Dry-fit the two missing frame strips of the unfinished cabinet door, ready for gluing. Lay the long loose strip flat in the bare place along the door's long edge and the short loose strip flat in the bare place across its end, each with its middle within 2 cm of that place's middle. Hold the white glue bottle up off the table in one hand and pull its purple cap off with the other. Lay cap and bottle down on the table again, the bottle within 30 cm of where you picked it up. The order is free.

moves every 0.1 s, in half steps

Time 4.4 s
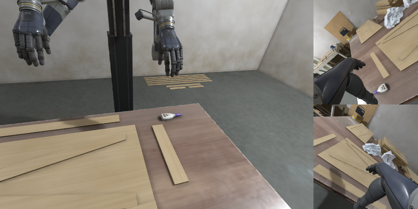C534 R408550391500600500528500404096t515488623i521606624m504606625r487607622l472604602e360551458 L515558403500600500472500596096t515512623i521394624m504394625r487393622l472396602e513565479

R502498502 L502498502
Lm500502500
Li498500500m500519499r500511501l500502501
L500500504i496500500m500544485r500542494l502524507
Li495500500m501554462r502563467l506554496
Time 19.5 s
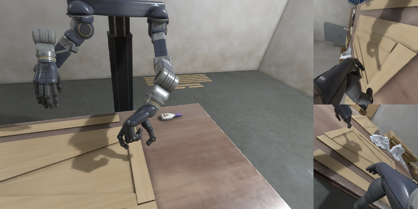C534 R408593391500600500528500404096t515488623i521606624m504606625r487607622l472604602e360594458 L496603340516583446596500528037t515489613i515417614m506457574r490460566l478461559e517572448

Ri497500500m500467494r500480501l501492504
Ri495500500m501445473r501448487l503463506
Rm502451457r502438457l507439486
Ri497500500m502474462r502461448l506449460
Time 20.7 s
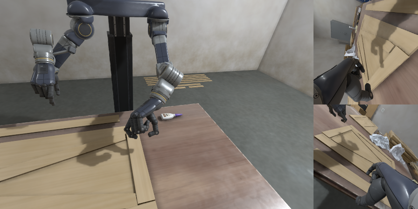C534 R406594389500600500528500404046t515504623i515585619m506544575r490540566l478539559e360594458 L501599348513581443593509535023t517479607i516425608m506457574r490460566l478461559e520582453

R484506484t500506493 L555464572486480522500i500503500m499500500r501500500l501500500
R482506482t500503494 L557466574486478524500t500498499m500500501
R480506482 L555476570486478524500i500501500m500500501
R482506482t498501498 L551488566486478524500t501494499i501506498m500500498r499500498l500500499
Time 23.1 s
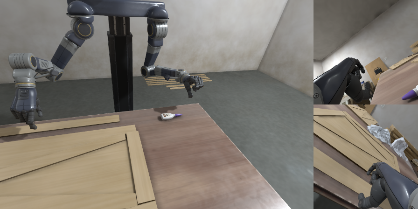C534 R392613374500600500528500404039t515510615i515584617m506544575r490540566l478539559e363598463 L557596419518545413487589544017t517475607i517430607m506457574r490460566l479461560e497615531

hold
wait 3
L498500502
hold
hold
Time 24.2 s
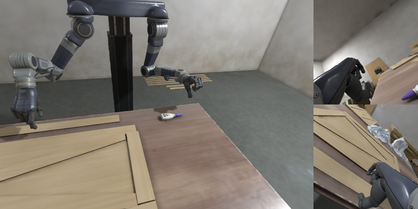C534 R392613374500600500528500404039t515510615i515584617m506544575r490540566l478539559e363598463 L556596419519545413487589544017t517475607i517430607m506457574r490460566l479461560e496615531

R500514502
R500526502
R498530500
R498528500498500500500
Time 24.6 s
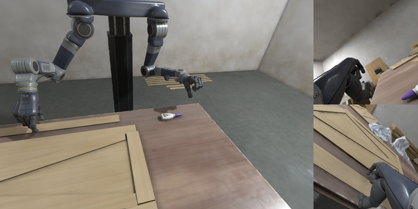C534 R392619374500600500528500404039t515510615i515584617m506544575r490540566l478539559e364600465 L556596419519545413487589544017t517475607i517430607m506457574r490460566l479461560e496615531

R500520502 L500500500
R500512502t500505493i500495493
R500508502
R500508502t501504493i501496493
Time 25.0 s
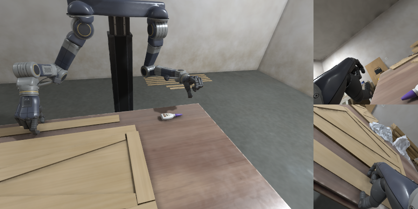C534 R392622374500600500528500404032t515514609i515579610m506544575r490540566l478539559e366602467 L556596419519545413487589544017t517475607i517430607m506457574r490460566l479461560e496615531

R500506502t501504497i501496497
R502504502t501505498i501496498
Ri500495500
Rt500502499i500498499
Rt500504500i501496499m500500498r500501498l501501499
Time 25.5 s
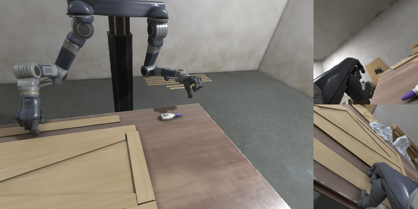C534 R392622374500600499528499404028t516517607i516576608m506544574r490540566l479539559e367603468 L556596419519545413487589544017t517475607i517430607m506457574r490460566l479461560e496615531

R500500502t500504499m500500497r500500497l501501498
Ri501495499m500500497r500500497
Rm500500497r500501498l500500498
R500498502
R500494502
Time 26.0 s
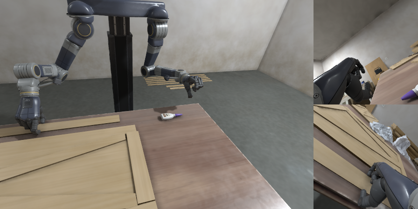C534 R392622374500600500528499404028t517518607i516577608m506544570r490541563l479540557e367603468 L556596419519545413487589544017t517475607i517430607m506457574r490460566l479461560e496615531

R502484500e488490492
R502470500
R504456500t500505499i501493498m500500499r500500498l500500499
R510444496
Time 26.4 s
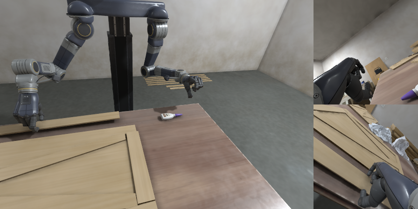C534 R392617374500600500528500404028t517518607i517576608m506544570r490541562l479540556e364600465 L556596419519545413487589544017t517475607i517430607m506457574r490460566l479461560e497615531

R520444488t500507499i501492498m500500498l500501498
R532456476t500508498r499501498
R548474466500498500500i501491497m500500498
R560490458
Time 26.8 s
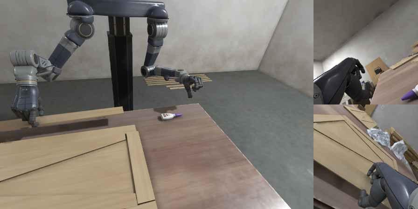C534 R399608369500600500529500404028t517517607i517576608m506544567r490542560l478541554e363594455 L556596419519545413487589544017t517475607i517430607m506457574r490460566l479461560e496615531

R560504458498498502500t500510497i501490497m500501498r500500499l500500499e516482452
R552514464e516488464
R540514472t500511497i502488496m500500498r500501498l500501498
R524512484
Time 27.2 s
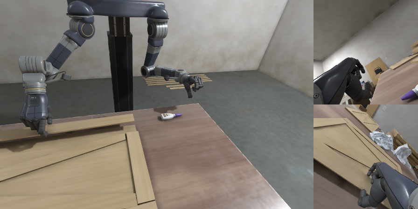C534 R410610361499600500530500405028t517518607i516576608m506545566r490542559l478541553e367591446 L556596419519545413487589544017t517475607i517430607m506457574r490460566l479461560e496615531

R512506494t500512496i502487495m500500498r500501498
R504502500
R502500502
hold
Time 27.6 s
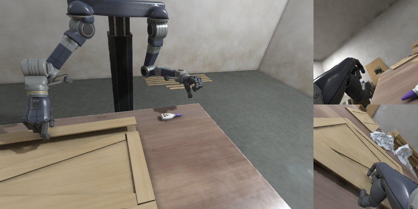C534 R412612359500600499530499405028t517518608i516576608m506544563r490543557l478542552e368592445 L556596419519545413487589544017t517475607i517430607m506457574r490460566l479461560e496615531

hold
R500504502
R500510502
R500518502500500502500
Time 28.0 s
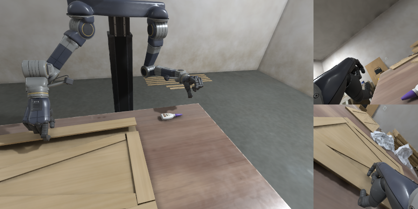C534 R413613359500600499530499405028t517518608i516576608m506544563r490543557l478542552e368592446 L556596419519545413487589544017t517475607i517430607m506457574r490460566l479461560e496615531

R500520502500500504500
R500518502
R500516502
R500512502
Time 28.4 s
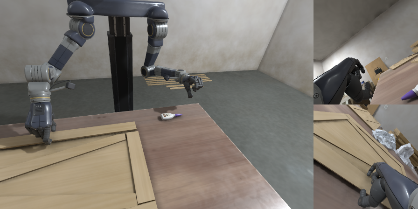C534 R412618359498600499530500405028t517518608i516576608m506544563r490543557l478542552e369594447 L556596419519545413487589544017t517475607i517430607m506457574r490460566l479461560e496615531

R500506502
hold
R502498500
R502498496
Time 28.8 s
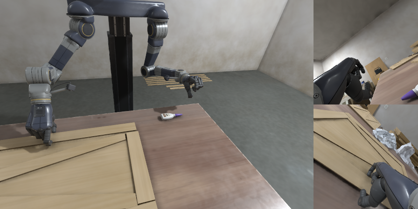C534 R412619359498600499530500405028t517518608i516576608m506544563r490543557l478542552e369595448 L556596419519545413487589544017t517475607i517430607m506457574r490460566l479461560e496615531

R502496496
R502496498
R502498498
hold
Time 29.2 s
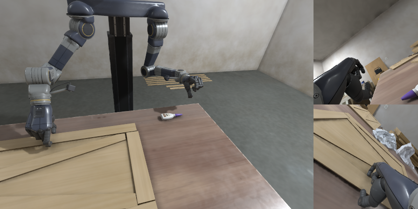C534 R413619358498600499530500405028t517518608i516576608m506544563r490543557l478542552e370594447 L556596419519545413487589544017t517475607i517430607m506457574r490460566l479461560e496615531

hold
hold
R500496502t500506498i501493498
R500492502t499500500i500499500
R500490502t500498500i500502500
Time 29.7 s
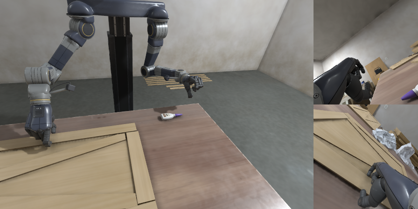C534 R413619358498600499530500405028t517518608i517576608m506544563r490543557l478542552e369594447 L556596419519545413487589544017t517475607i517430607m506457574r490460566l479461560e496615531

R500492502t500497502i500503501
R500494502t499494506i499507506m500499503r500499502l500500502
R502492502m500500506r500498503l501498503
R502484502t499496503m500500506r500499503l500499503
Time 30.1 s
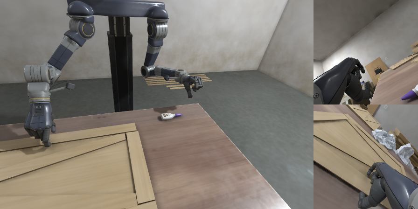C534 R413617358498600499530500405036t516512613i516583613m506544566r490542559l478541554e369593446 L556596419519545413487589544017t517475607i517430607m506457574r490460566l479461560e496615531

R500474502m500500506r500497504l501498503
R500458502m500499505r500498504l501499503e490480486
R500446502t499500500l501499503e488472480
R500448504m500500502r500500502e492474480
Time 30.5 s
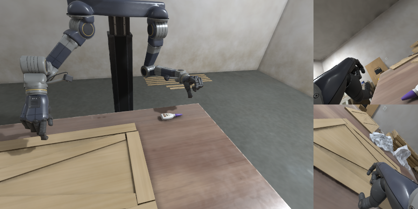C534 R413607358498600499530500405038t515511613i515583614m506543574r490539564l479539558e368589443 L556596419519545413487589544017t517475607i517430607m506457574r490460566l479461560e496615531

R502458504l500500502e496480484
R502476502r500501501
Rr500501501
Rr500501501
R500498502
Rr500500501
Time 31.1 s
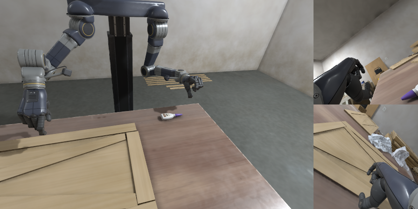C534 R413603358498600499530500405038t515511613i515583614m506543574r490540565l478539559e367587441 L556596419519545413487589544017t517475607i517430607m506457574r490460566l479461560e496615531

Rt501498502i500503503m500500504
Rt501492508i502510509m499505523
Rt501485510i506517510m499529544
Rt501482507i505514506m500554543
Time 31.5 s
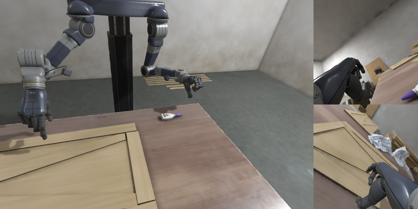C534 R413603358498600499530500405066t516498623i519599624m505559612r490540566l478539559e367587441 L556596419519545413487589544017t517475607i517430607m506457574r490460566l479461560e496615531

Rt500486502i506510501m501554524
Rm501531505
Rt499498499m501514499
hold
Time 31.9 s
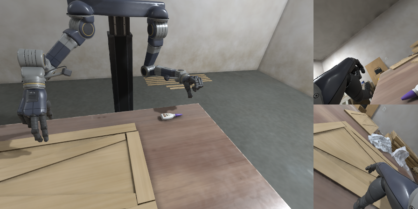C534 R413603358498600499530500405096t516488623i524606624m506603625r490540566l478539559e367587441 L556596419519545413487589544017t517475607i517430607m506457574r490460566l479461560e496615531

R504498502t499503501i500496501m500495500
R514494508t499511501i500488501m500487500
R530488514t500516501i500487500m500487500
R556486524i500489500m500488500
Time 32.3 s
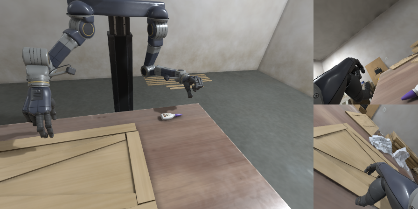C534 R418602360498600499530500404076t515502625i523592625m506592625r490540566l478539559e368587440 L556596419519545413487589544017t517475607i517430607m506457574r490460566l479461560e496615531

R580484535500500498500t500511500i500489500m500494500
R592490539i500494500m500495500e530500476
R596494541502500496500i500495500m500496500e532498474
R596496541t500505500i500499500m500497500r500500499e540500474
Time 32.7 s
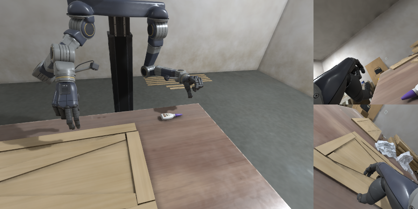C534 R438600368500600500530500405060t515510625i523584625m506585625r490540566l478539559e374587435 L556596419519545413487589544017t517475607i517430607m506457574r490460566l479461560e496615531

R598498543502500496500t500501500i500499500m500498500r500501500e546502476
R600500543502500494500t500506500i500496500m500497500r500500499e550500476
R598500541500500494500t500499500i500499500m500499500r500500501e552498474
R596500541500500496500t500498500i500501500e556496474
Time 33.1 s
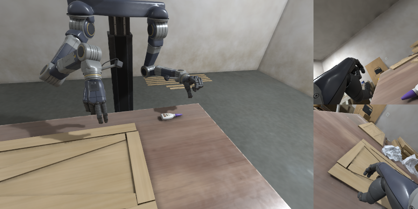C534 R458600376503600501529500404054t515514625i523581625m506583625r490540566l479539559e385587430 L556596419519545413487589544017t517475607i517430607m506457574r490460566l479461560e496615531

R598498543502500496500e562494477
R598498543502500494500e564492479
R598500541e566490483
R596500541500500496500e570488485
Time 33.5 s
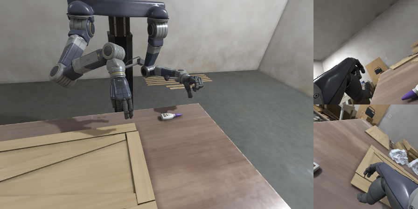C534 R483600386507600502530500404058t515511625i523583625m506583625r490540567l479539559e400585425 L556596419519545413487589544017t517475607i517430607m506457574r490460566l479461560e496615531

R596498543502500494500e572488489
R596500543502500494500e574486493
R596498541500500494500e576482497
R594502541500500494500e576484503
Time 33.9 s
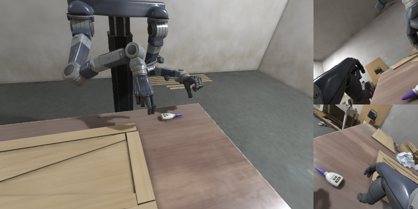C534 R505600395511599503529500404058t515511625i523583625m506583625r490540567l479539559e417581423 L556596419519545413487589544017t517475607i517430607m506457574r490460566l479461560e496615531

R590506539e574484509
R580516535500500496500e564490513
R566526529e550496514
R542526518500500498500 L498498502
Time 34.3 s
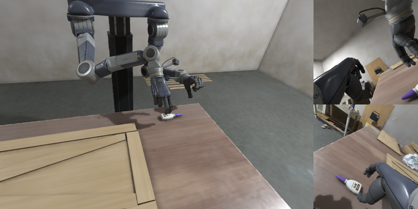C534 R522605402512599503529500404058t515511625i523583625m506583625r490540567l479539559e431579425 L556596419519545413487589544017t517475607i517430607m506457574r490460566l479461560e496615531

R522520510
R508512506
hold
hold
hold
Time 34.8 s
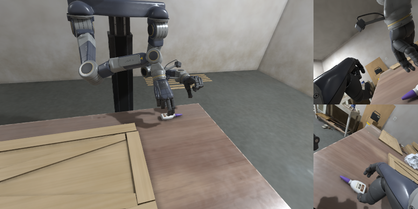C534 R524607403513599503529500404058t515511625i523583625m506583625r490540567l479539559e433580427 L556596419519545413487589544017t517475607i517430607m506457574r490460566l479461560e496615531

hold
hold
R496498500
hold
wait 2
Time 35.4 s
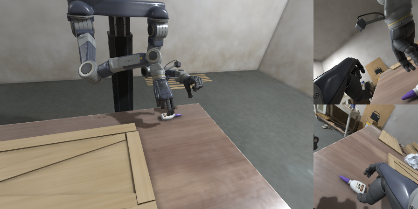C534 R523607403513599503529500404058t515511625i523583625m506583625r490540567l479539559e433580427 L556596419519545413487589544017t517475607i517430607m506457574r490460566l479461560e496615531

R498508502t500503500i500498500m500499500r500500499
R496520500t501512499i500494500m500495499r500500498l500500499
R496532500t500505500i500498500m500498500r500500499l501500500
R496536500t500497500
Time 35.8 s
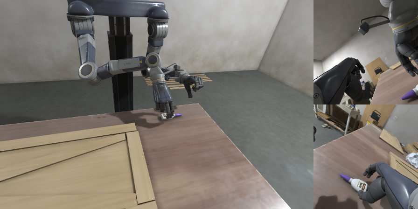C534 R523613403513599504529500404048t515518624i523580625m506580625r490540565l479539559e432582428 L556596419519545413487589544017t517475607i517430607m506457574r490460566l479461560e496615531

R496532500r500500501l500500501
R496526500t500496500
R498518502
R498512502
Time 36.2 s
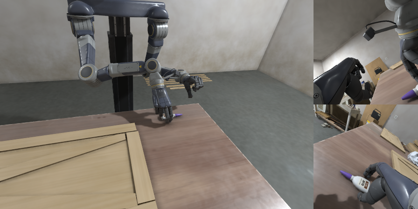C534 R523618402513599503529500404054t515513624i523581625m506581625r490540566l478539560e431585429 L556596419519545413487589544017t517475607i517430607m506457574r490460566l479461560e496615531

hold
hold
Rt500505500i500496500m500496501
Ri500495500
Rt500505500i500495500m500495500
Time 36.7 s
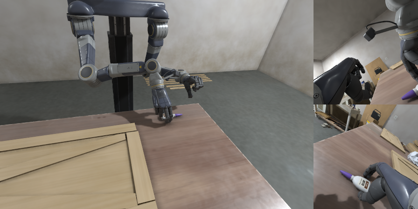C534 R523618402513599503529499404048t515516624i523578625m506579626r490540566l478539560e431585429 L556596419519545413487589544017t517475607i517430607m506457574r490460566l479461560e496615531

Rt500504500i500495500m500495500
Rt500504500i500495500m500495500
Rt500504500i500495500m500495500
Rt500504500i500495500m500495500
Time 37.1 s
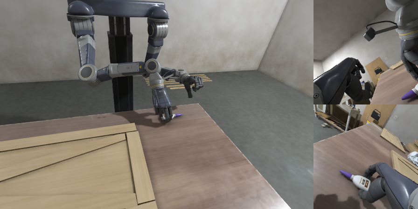C534 R523618402513599503529499404039t515520625i524572626m506574625r490540566l478539560e431585429 L556596419519545413487589544017t517475607i517430607m506457574r490460566l479461560e496615531

Rt500499500i500500499m500495500
Ri500501500m500495500
Rt501516496i499492498m500494498r500500499l501500499
Rt503533490i498484496m499488495r500500497l501500497
